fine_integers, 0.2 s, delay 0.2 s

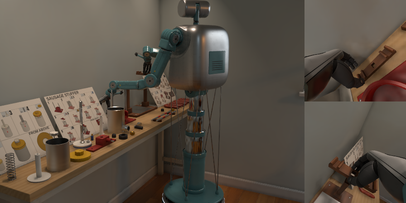R 561 -9 1103, 28 10 -96, 35 -94 0, 25, tips 14 27 124, 21 67 125, 4 67 125. L 439 492 865, -12 12 -99, -91 -40 6, 44, tips 15 -17 124, 21 -76 125, 4 -76 125. Base. Camera -1371 1664 1376, 73 -66 -20, -67 -74 0
56114,-899,110313,-30080,-5416,-4552,2492,1448,2708,12414,2108,6657,12545,365,6742,12526,43920,49204,86493,-25870,17013,2558,4381,1540,-1744,12415,2083,-7632,12507,405,-7618,12499,0,0,0

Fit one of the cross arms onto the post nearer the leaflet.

56197,-774,108184,-30245,-5329,-4360,986,1648,4508,11914,2018,5437,12131,397,6219,12320,44002,49071,83056,-25884,17210,2722,4565,1553,-1677,12418,2082,-7650,12510,505,-8017,12599,-9,11,0
